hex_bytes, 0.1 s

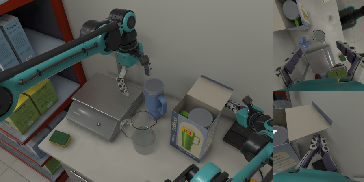R 331 823 665, -31 42 85, 94 1 33, 0. L -42 643 626, 11 99 -9, -64 0 -77, 116. Camera 1073, -5 73 68, 100 7 0

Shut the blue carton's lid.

8B97F67BB8558087D6FFF7FF800800800800800008
